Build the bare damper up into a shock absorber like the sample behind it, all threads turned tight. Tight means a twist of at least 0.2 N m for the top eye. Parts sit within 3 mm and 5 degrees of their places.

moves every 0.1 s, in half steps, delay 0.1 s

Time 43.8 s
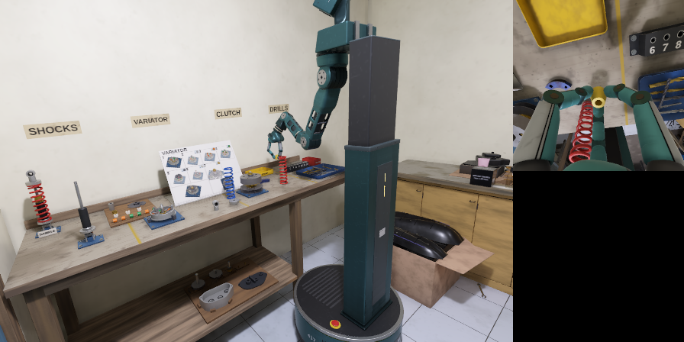C515 R526582640500600500599500489019t500482651i516509652m484509652e567553584

hold
R487488482
R470478462500496500500
R451468439500492500500
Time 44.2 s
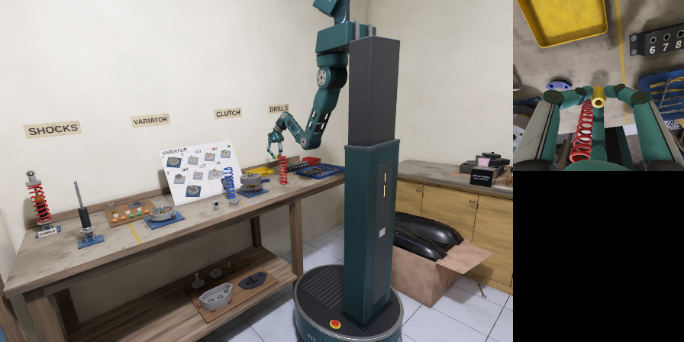C515 R525581639500600500599500489019t500482651i516509652m484509652e566553584

R439460426500492500500
R433456418500490500500
R433456418500490500500
R433456418500490500500
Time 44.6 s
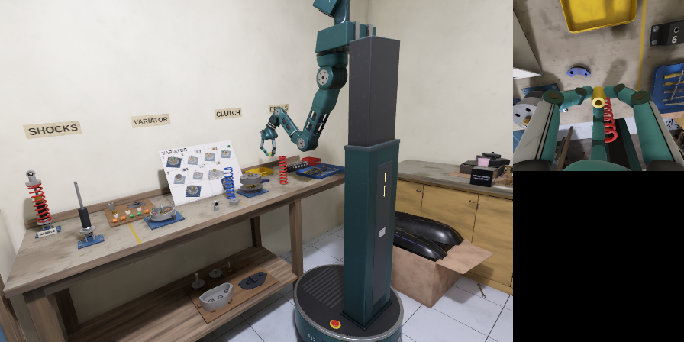C515 R511573623500600501600500496019t500482651i516509652m484509652e559554578

R434458419500492500500
R435458416497492500500
R433458418497492500500
R433456418499492498500
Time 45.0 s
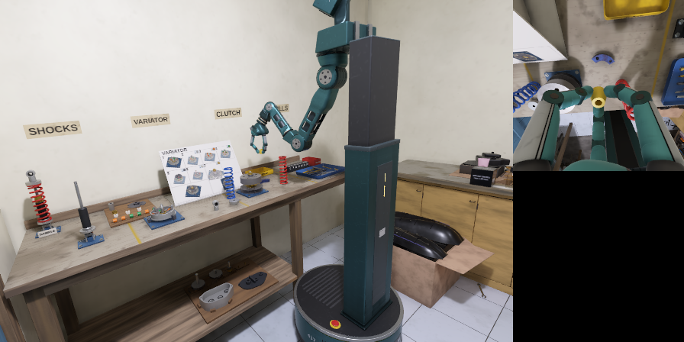C515 R499565608500600501600500502019t500482651i516509652m484509652e552553575

R434458419500494500500
R438460424498494501500
R445466434498494501500
R459474451500494500500
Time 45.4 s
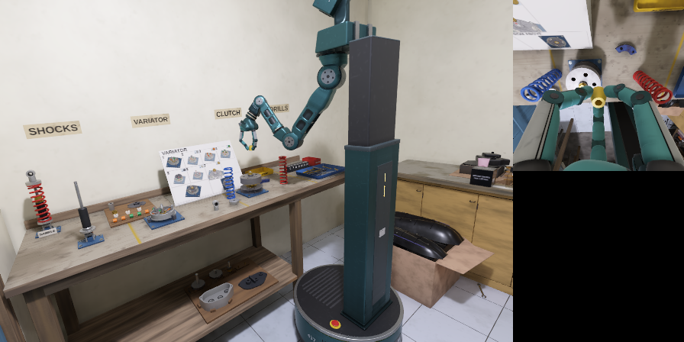C515 R486556591501600500600499507019t500482651i516509652m484509652e540548570

R473482466
R488490484
R496496495498500501500
hold
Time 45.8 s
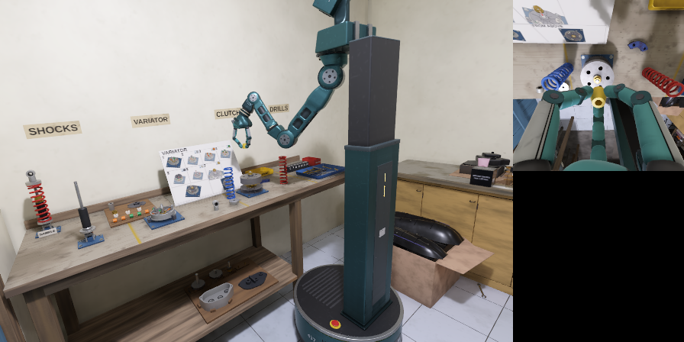C515 R479552583501600501600499509019t500482651i516509652m484509652e535546567

hold
hold
B500500503
B499500510
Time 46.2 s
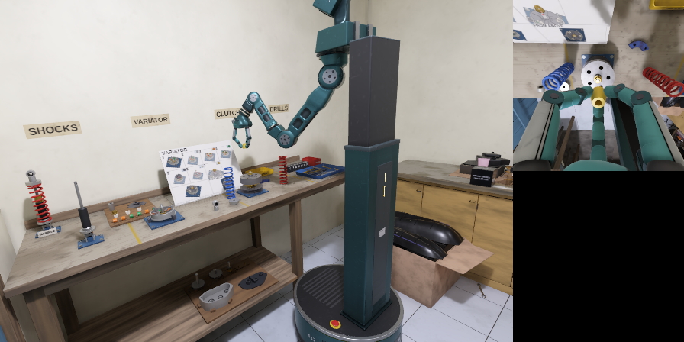C515 R479552583500600500600500509019t500482651i516509652m484509652e535546568

B498500518
B497500525
R501500497 B496500532
B495500538
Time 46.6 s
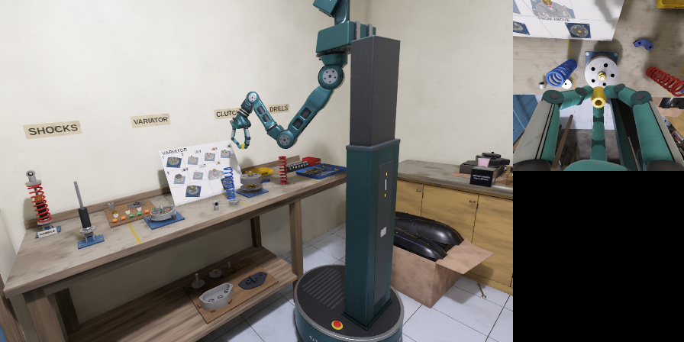C515 R478552578500600500599500513019t500482651i516509652m484509652e533546564

B494500545
R499500498 B494500551
R499500498500498500500 B493500557
B492500562
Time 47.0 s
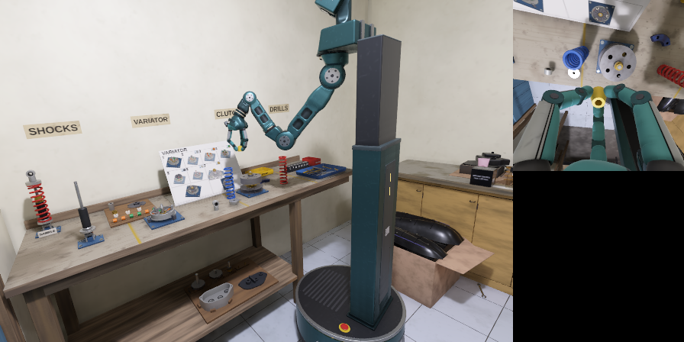C515 R474552561500600500597500526019t500482651i516509652m484509652e531546555

B492499567
R502498499 B491499572
B491499576
B490499580
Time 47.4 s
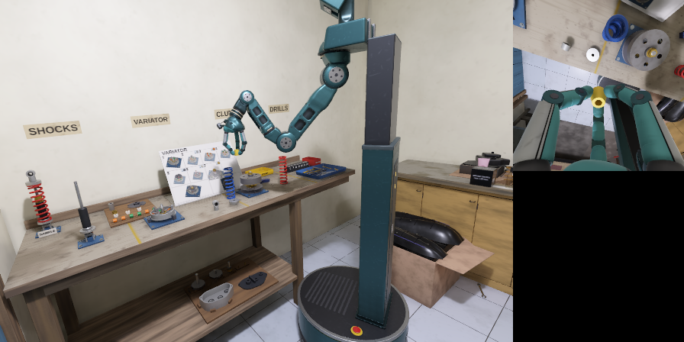C515 R472552535500600500590500544019t500482651i516509652m484509652e530546539

R502500498 B490499583
B489499585
B489499586
B489499588
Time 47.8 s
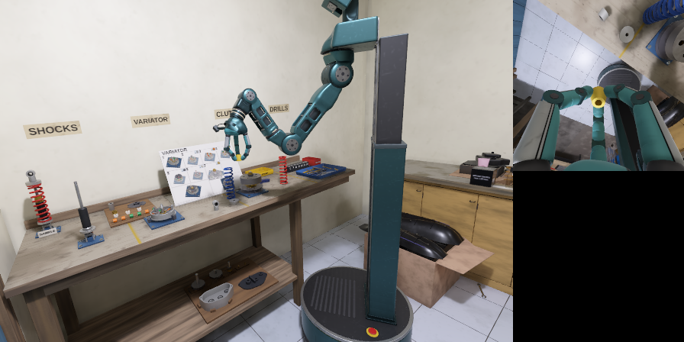C515 R478552498500600500575500566019t500482651i516509652m484509652e533546515

B489499589
B489499589
B490499588
B490499587
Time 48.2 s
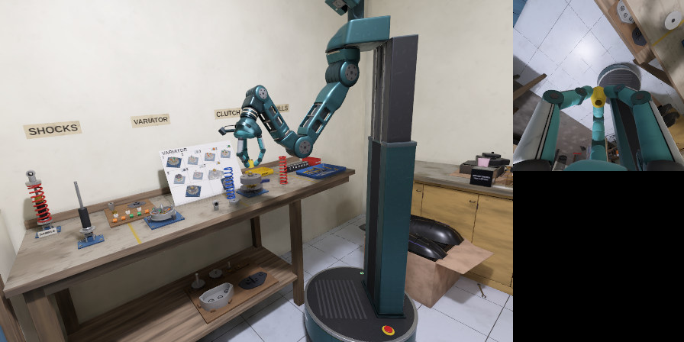C515 R491552470500600500558500581019t500482651i516509652m484509652e539546501

B490499585
B489499583
B490499580
B491499576
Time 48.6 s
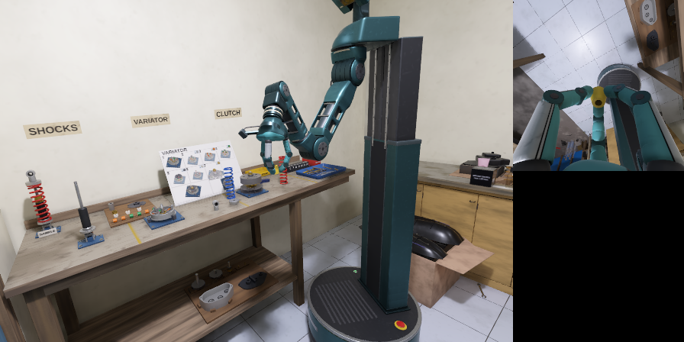C515 R512552443500600500536499593019t500482651i516509652m484509652e551546485

B491499572
R497500501 B491499568
B492499563
B493499558
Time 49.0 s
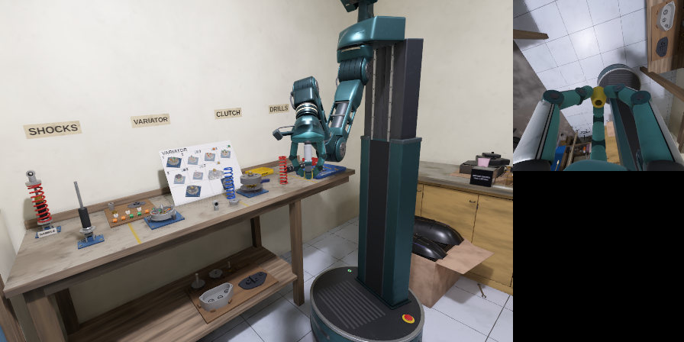C515 R537552422500600501513499599019t500482651i516509652m484509652e567546472

B494499552
R499500501 B495499546
B496499539
B496499532
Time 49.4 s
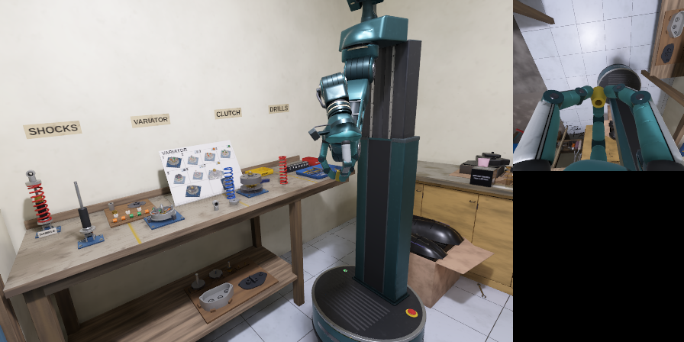C515 R553552414500600500500500600019t500482651i516509652m484509652e574546467

R498500501 B497499526
B498499519
B499499512
R496500501
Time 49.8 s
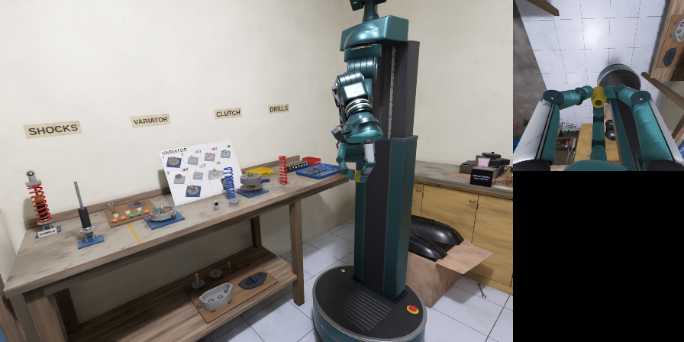C515 R563552410500600500492500600019t500482651i516509652m484509652e580546465

B504499501
B511499499
R499500498 B520499501
R496502495500502500500 B528500503
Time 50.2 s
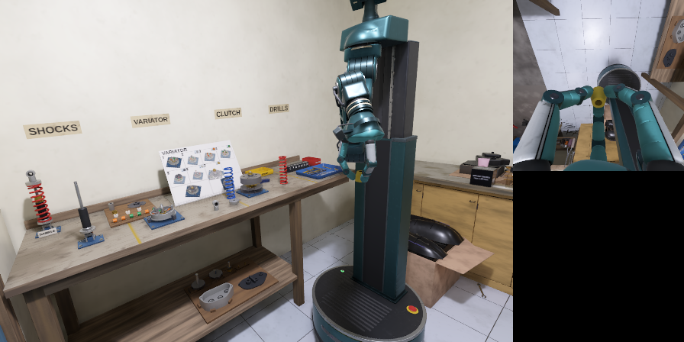C515 R562552409500600500492500600019t500482651i516509652m484509652e579546464

B536500506
B542500506
B549500505
R498500501 B554500505
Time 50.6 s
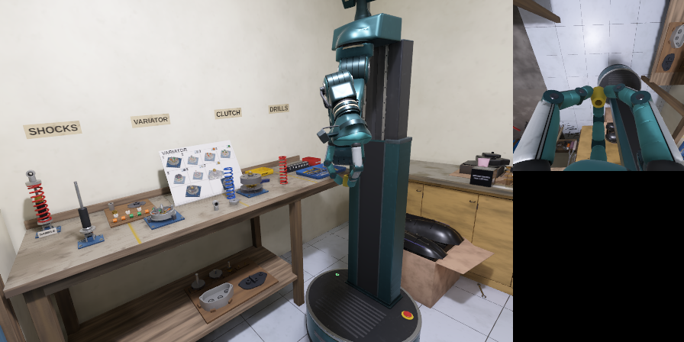C515 R550552401500600500493500600019t500482651i516509652m484509652e567546456

B560501504
B564501504
B568501503
B571501502
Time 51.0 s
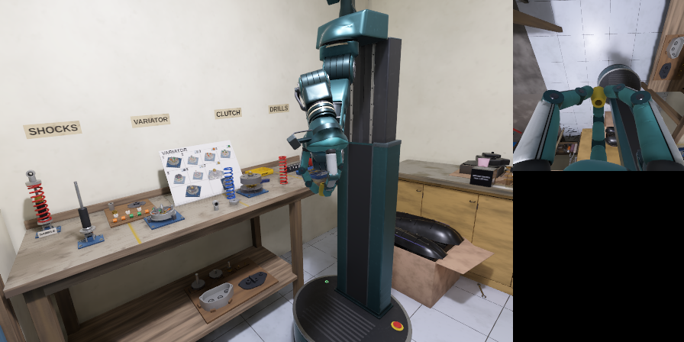C515 R531552387500600500493500600019t500482651i516509652m484509652e548546442

B574501501
B575501501
B575501500
B575501499
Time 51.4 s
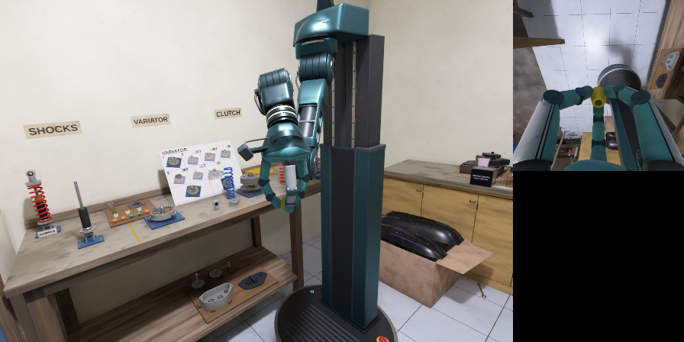C515 R507552369500600500492500600019t500482651i516509652m484509652e524546424

B574501498
B572500498
B568500498
B564500499
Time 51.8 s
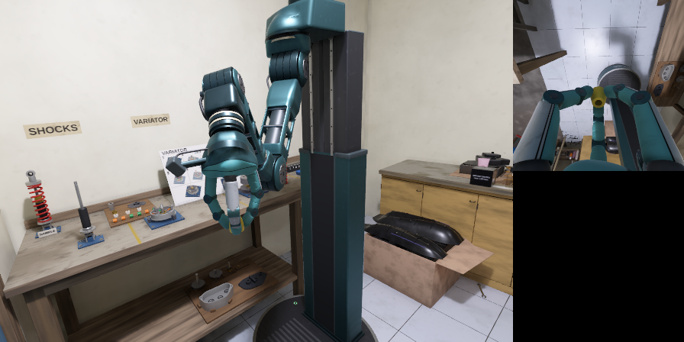C515 R482552351500600500492500600019t500482651i516509652m484509652e499546406

B559500500
B554500499
B549500499
B543500500
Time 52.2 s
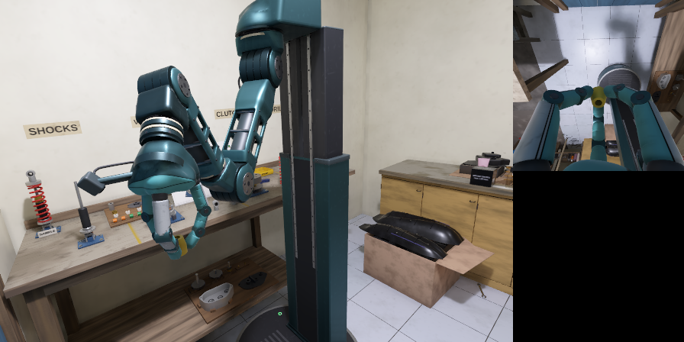C515 R461552336500600500493500600019t500482651i516509652m484509652e478546391

Rt500513494m519488488 B535500500
B527500500
B519500500
B512500500
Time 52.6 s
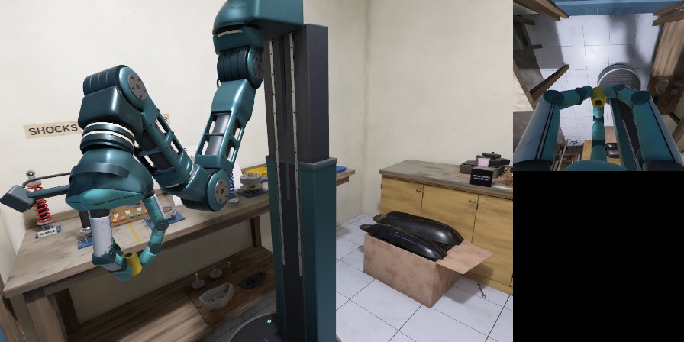C515 R448553327500600500493500600019t500482652i516509652m485509652e466546382

B505500499
B501500495
B500500489
B501500481
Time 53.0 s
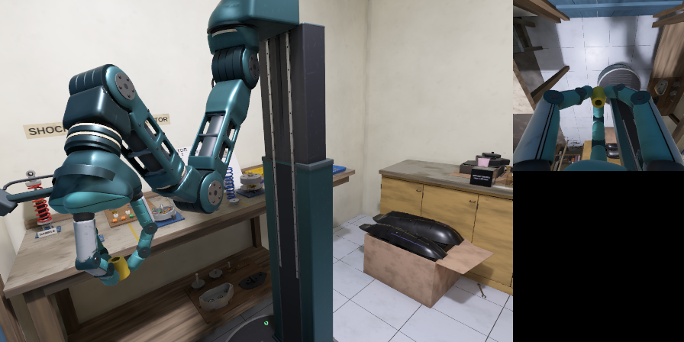C515 R445552326500600500493500600019t500482652i516509652m485509652e463546381

B502500473
B502500466
R497500500 B503500460
R498500501 B503500454
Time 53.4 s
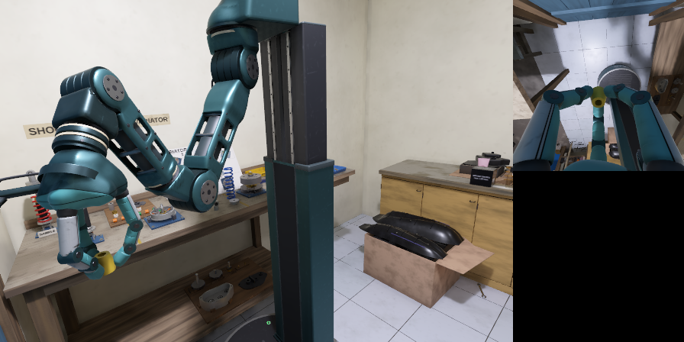C515 R436552330500600500501500600019t500482652i516509652m485509652e457546385

B504500448
R499500501 B504500442
B504500437
B504500432
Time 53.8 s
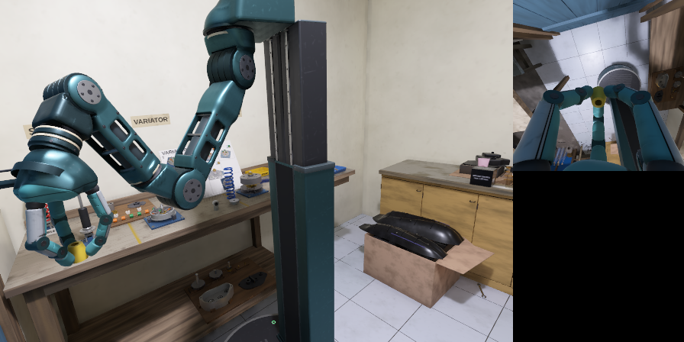C515 R421552340500600500514500599019t500482652i516509652m485509652e449546390

B505500428
B506500424
R499500502 B506500420
B506500417
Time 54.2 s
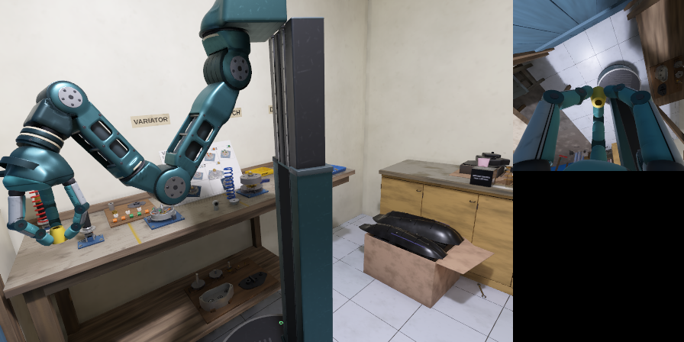C515 R400552358500600500534500594019t500482652i516509652m485509652e438546401

B506500414
B506500412
Ri481488488m519488488 B506500411
Ri481488488m519488488 B506500410
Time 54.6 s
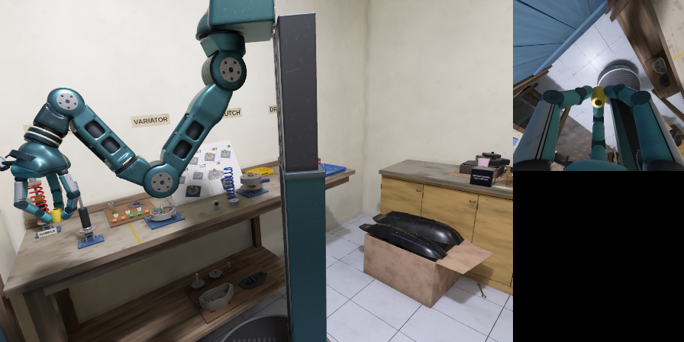C515 R381552384500600500556500583019t500482652i516509652m485509652e428546417

Ri481488488m519488488 B506500410
Ri481488488m519488488 B506500411
Ri482488488m519488488 B506500412
Ri482488488m519488488 B506500414
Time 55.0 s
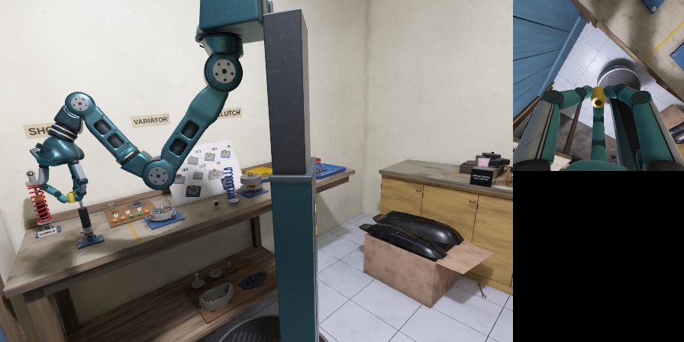C515 R368552416500600500575500566019t500482652i515509652m485509652e422546435

Ri482488489m519488488 B506500416
Ri482488489m519488488 B506500419
Ri482488489m519488488 B506500422
Ri482488489m519488488 B506500427
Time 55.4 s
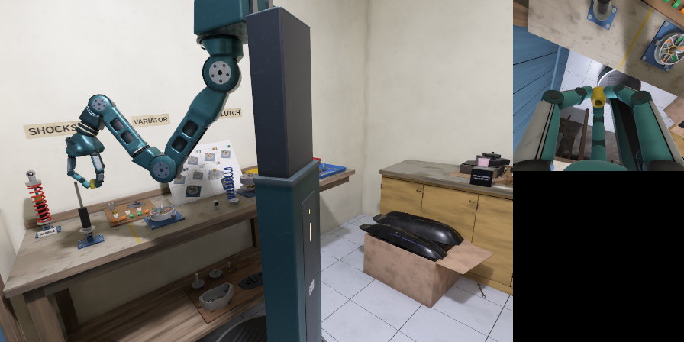C515 R364552452500600500590500543019t500482652i515509652m485509652e422546458

Ri482488489m519487488 B505500432
Ri482488489m519487488 B504500437
Ri482488489m519487488 B504500442
R501498497i482488489m519487488 B504500448
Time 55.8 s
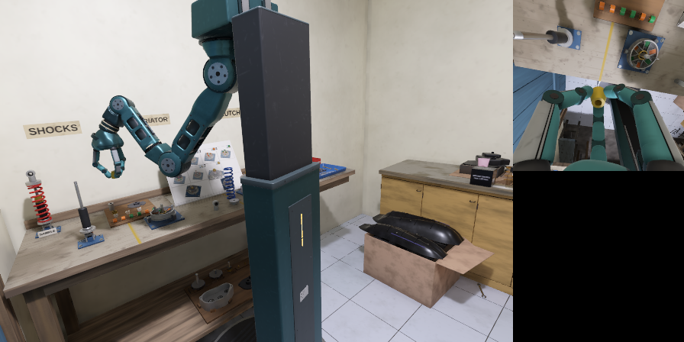C515 R366552474500600500596500527019t500482652i515509652m485509652e424546469

Ri482488489m518487488 B504500454
Ri482488489m518487488 B503500460
Ri482488489m518487488 B503500467
Ri482488489m518487488 B502500475
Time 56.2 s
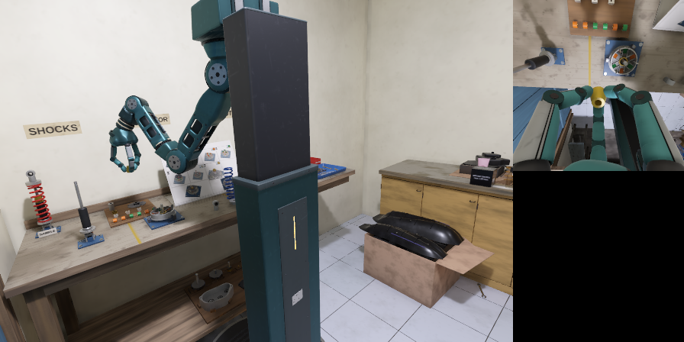C515 R371552492500600500599500514019t500482652i515509652m485509652e427546478

Ri482488489m518487488 B501500482
R499500498i482488489m518487488 B501500489
Ri482488489m518487488
R499500498i482488489m518487488
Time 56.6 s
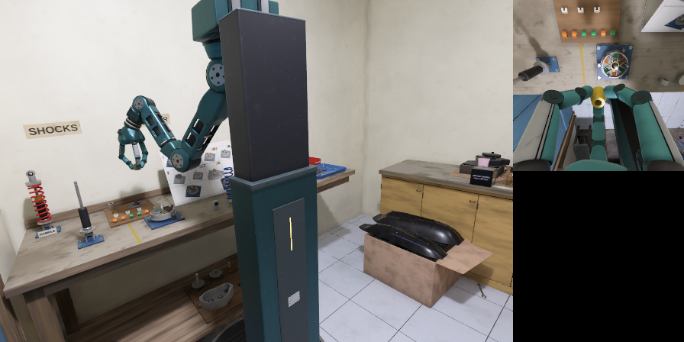C515 R374552499500600500600500508019t500482652i515509652m485509652e429546483

R499500498i482488489m518487488
Ri482488489m518487488
Ri482488489m518487488
Ri482488489m518487488
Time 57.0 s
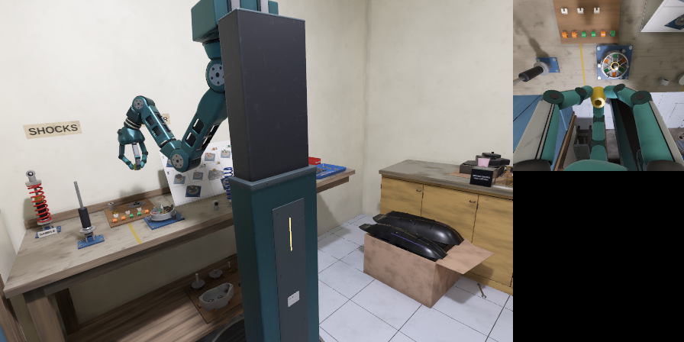C515 R373552499500600500600500508019t500482652i515509652m485509652e429546483

Ri482488489m518487488
Ri482488489m518487488
Ri482488489m518487488
Ri482488489m518487488
Ri482488489m518487488
R500490500i482488489m518487488
R500474500501500502500i482488489m518487488
R486458491503498508500t500514493i482488489m518487488
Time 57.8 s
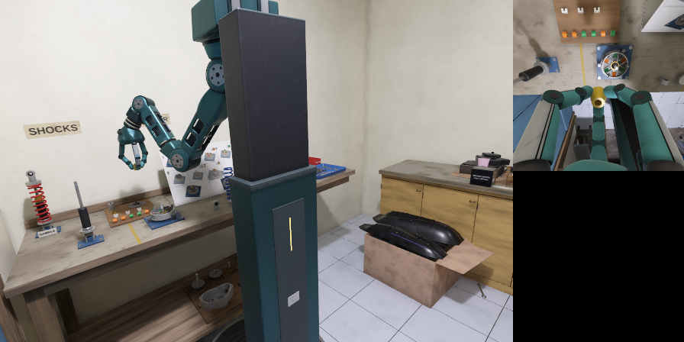C515 R374552499500600500600500508019t500482652i515509652m485509652e428545483

R466452478505496516500i482488489m518487488
R445456459504490515500i482488489m518487488
R425464443503484508500i482488489m518487488
R412474431500480500500i482488489m518487488
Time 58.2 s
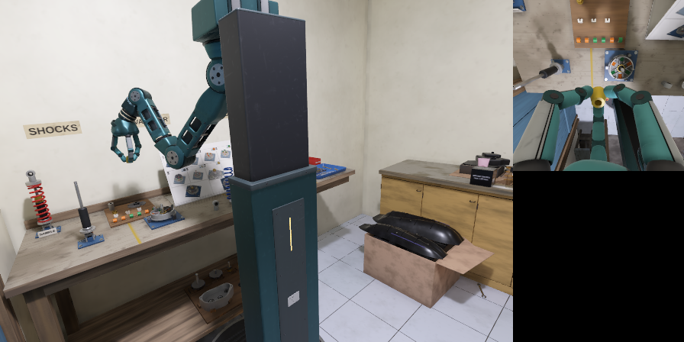C515 R365542493491600503599508513019t500482652i515509652m485509652e420539480

R406486428498480494500i482488489m518487488
R409498428498478491500i482488489m518487488
R411508427497478490500i482488489m518487488
R417520432498480491500i483488489m518487488
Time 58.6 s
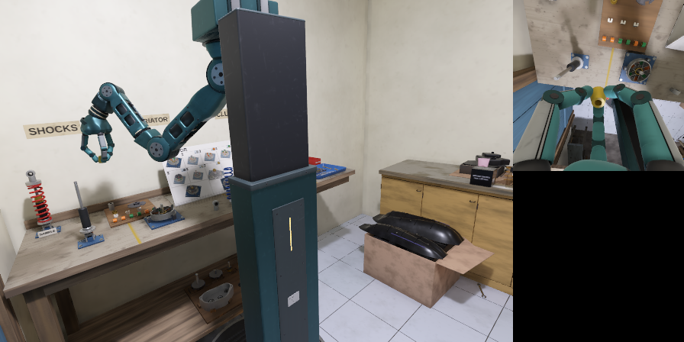C515 R348539480495600501597504526019t500482652i515509652m485509652e411532474

R426532440498482494500i483487489m518487488
R445540456499486498500i483487489m518487488
R469538475i483487489m518487488
R488526491500496503500i483487489m518487488
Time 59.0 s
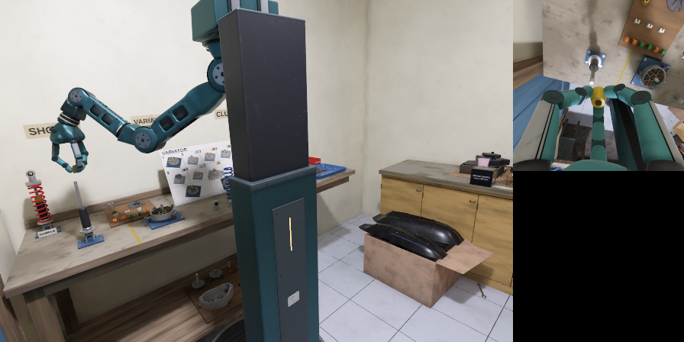C515 R334545468501600500592499538019t500482652i515509652m485509652e404523468

R497512500i483487489m518487488
Ri483487489m518487488
Ri483487489m518486488
Ri483487489m518486488
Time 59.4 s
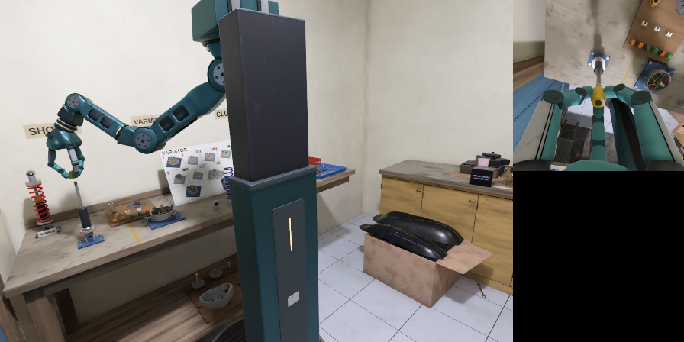C515 R332549466500600500592500540019t500482652i515509652m485509652e405524467

R500504500i483487489m518486488
R501512502i483487489m518486488
R501516502i483487489m518486488
R500516503i483487489m518486488
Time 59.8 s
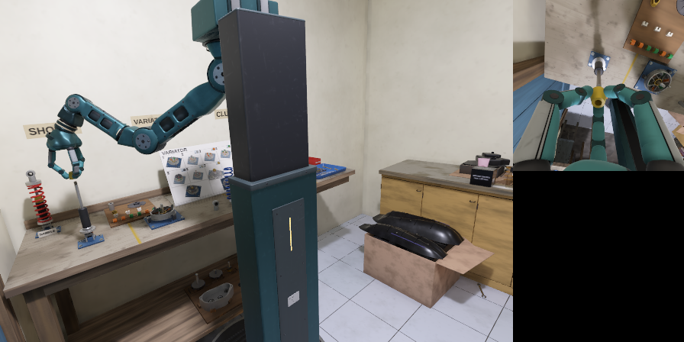C515 R332550467500600500592500540019t500482652i515509652m485509652e405524467

R498512501i483487489m518486488
R500510500i483487489m518486488
R500508500i483487489m518486488
Ri483487489m518486488
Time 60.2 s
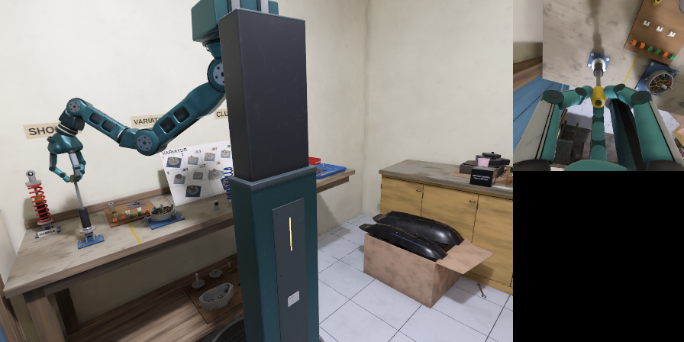C515 R332552467500600500592500540019t500482652i515509652m485509652e406526467

Ri483487489m518486488
R500498500i483487489m518486488
Ri483487489m518486488
R500512500i483487489m518486488
R500530500i483487489m518486488
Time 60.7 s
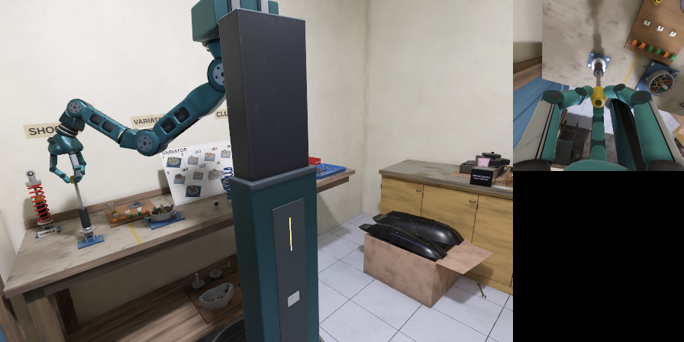C515 R332553467500600500592500540019t500482652i515509652m485509652e406526467

R500554500i483487489m518486488
R500572500i483487489m518486488
R500578500i483487489m518486488
R500572500i483487489m518486488
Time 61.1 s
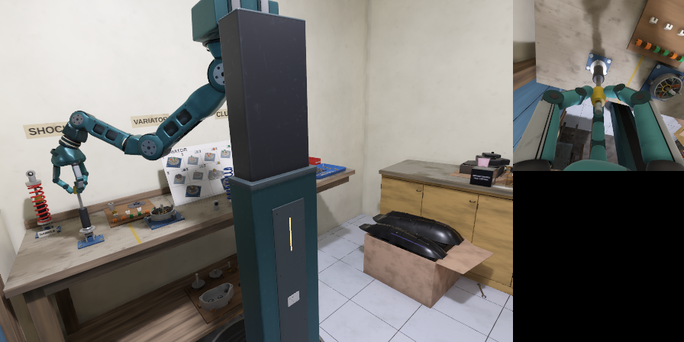C515 R332565467500600500592500540019t500482652i515509652m485509652e409530467

R500558500i483487489m518486488
R500542500i483487489m518486488
R500526500i483487489m518486488
R500516500i483487489m518486488
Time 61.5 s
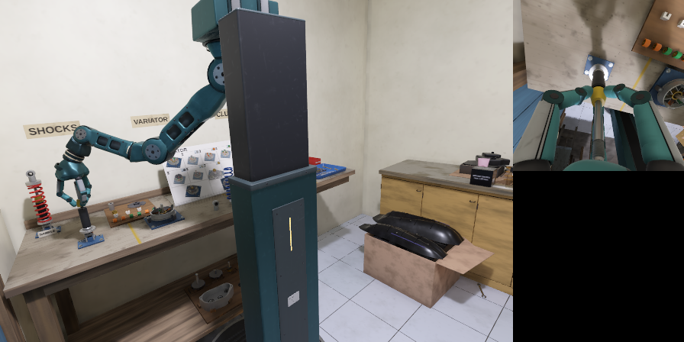C515 R332576467500600500592500540019t500482652i515509652m485509652e411533467

R500508500i483487489m517486488
Ri483487489m517486488
Ri483487489m517486488
Ri483487489m517486488
Rt500513494i484487490m517487489
Rt500506498i492494496m508493496
R500498500t500499500i500500501m500500501
Ri501500500m499500500
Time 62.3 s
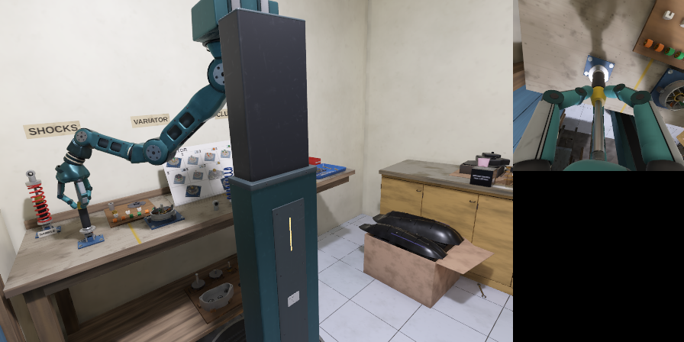C515 R332577467500600500592500540020t500482652i516509652m484509652e412534467

R500498500t500499499i501501499m499501499
R498498501t500498499i501501499m499501499
R498494501t500497500i502501500m498501500
R500480500t500490500i509505500m491505500
